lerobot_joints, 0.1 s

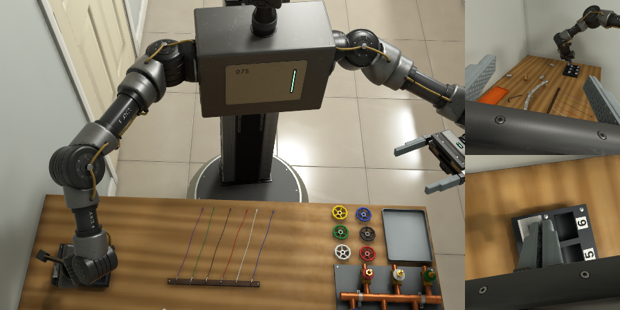R joints 98 37 -147 68 -75 8 33, 483 -608 70, -31 -50 -81, -95 15 27, 3. L joints 56 58 -6 110 -62 36 -109, 494 277 505, 26 -96 -7, -94 -23 -24, 110. Torso joints 741. Base. Camera 999 -179 1470, -51 6 -86, 10 100 1
{"right_j1.pos": 98.1, "right_j2.pos": 37.0, "right_j3.pos": -147.4, "right_j4.pos": 67.5, "right_j5.pos": -75.1, "right_j6.pos": 8.2, "right_j7.pos": 32.7, "right_grip.pos": 2, "left_j1.pos": 55.8, "left_j2.pos": 57.8, "left_j3.pos": -5.9, "left_j4.pos": 109.5, "left_j5.pos": -62.0, "left_j6.pos": 36.1, "left_j7.pos": -108.7, "left_grip.pos": 100, "t1.pos": 741.4, "forward.pos": 0.0, "left.pos": 0.0, "turn_left.pos": 0.0}

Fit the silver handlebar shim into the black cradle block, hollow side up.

{"right_j1.pos": 98.5, "right_j2.pos": 38.8, "right_j3.pos": -146.5, "right_j4.pos": 67.7, "right_j5.pos": -73.8, "right_j6.pos": 8.7, "right_j7.pos": 32.1, "right_grip.pos": 3, "left_j1.pos": 55.7, "left_j2.pos": 57.8, "left_j3.pos": -6.0, "left_j4.pos": 109.4, "left_j5.pos": -62.0, "left_j6.pos": 36.1, "left_j7.pos": -108.8, "left_grip.pos": 100, "t1.pos": 741.4, "forward.pos": 0.2, "left.pos": 0.0, "turn_left.pos": 0.0}
